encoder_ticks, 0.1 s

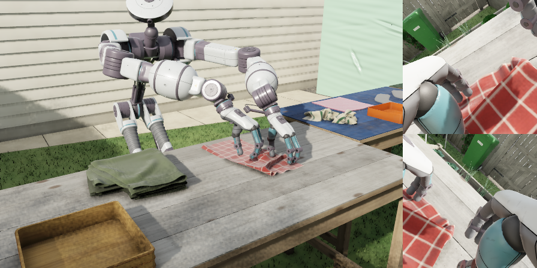R joints 124 18 -105 56 79 -39 28, 1047 -39 886, 11 1 -99, 94 32 11, 41, tips 22 27 153, 30 88 154, 6 88 155. L joints 118 23 -100 57 62 -50 53, 1041 137 825, 4 1 -100, -100 -7 -4, 78, tips 21 -9 153, 30 -108 154, 5 -108 154. Torso joints 367. Base. Camera 2004 -803 1383, -81 48 -33, 52 86 -2
3456,2254,850,2681,2946,1602,2371,41,22,27,153,30,88,154,6,88,155,3387,2306,915,2697,2749,1477,2646,78,21,-9,153,30,-108,154,5,-108,154,367,0,0,2048

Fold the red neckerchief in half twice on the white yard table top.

3456,2254,850,2681,2946,1602,2372,40,22,27,153,30,89,154,6,88,155,3385,2310,915,2704,2745,1478,2652,78,22,-9,153,30,-108,154,5,-108,154,367,0,0,2048
